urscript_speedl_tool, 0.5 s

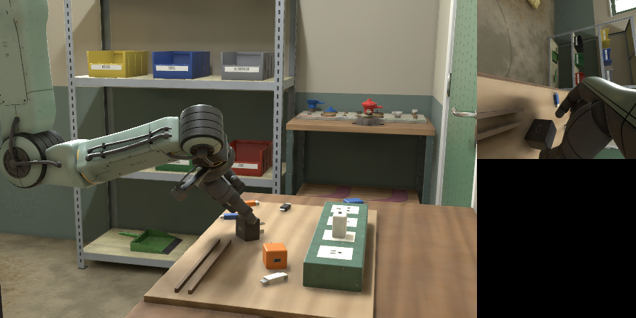R 3 329 1107, 57 77 29, -45 0 89, 39, tips 19 16 148, 20 96 150, 8 52 90, -13 48 80. Base. Camera 1201, 0 20 98, 100 -1 0

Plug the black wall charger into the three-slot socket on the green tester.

speedl(in_tool([0.022, 0.001, 0.059, 0.00, 0.00, 0.00]), a=5)
rq_move(168)
set_thumb([0.000, 0.000, 0.000])
set_index([0.000, 0.000, 0.000])
set_middle([0.000, 0.000, 0.000])
set_ring([0.000, 0.000, 0.000])
set_base([0.000, 0.000, 0.000])
